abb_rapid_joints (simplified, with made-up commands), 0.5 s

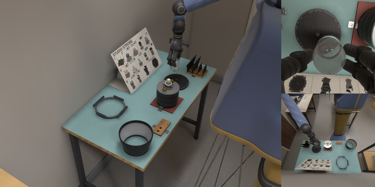R joints 84 69 -108 108 -67 -10 37, 618 -513 962, 0 0 -100, 0 100 0, 48, tips 0 -35 176, 15 35 178, -15 35 178. Torso joints 922. Base. Camera -36 996 2070, 40 -65 -65, -85 -52 0
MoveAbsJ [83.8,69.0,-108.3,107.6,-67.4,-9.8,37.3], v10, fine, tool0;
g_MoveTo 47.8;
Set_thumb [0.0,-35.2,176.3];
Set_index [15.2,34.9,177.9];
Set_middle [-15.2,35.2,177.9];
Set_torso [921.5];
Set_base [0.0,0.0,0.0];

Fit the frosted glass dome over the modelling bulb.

MoveAbsJ [89.2,63.7,-106.9,120.3,-75.0,-8.8,55.8], v300, fine, tool0;
g_MoveTo 33.2;
Set_thumb [0.0,-10.8,169.0];
Set_index [15.2,14.6,172.9];
Set_middle [-15.2,14.8,172.9];
Set_torso [917.6];
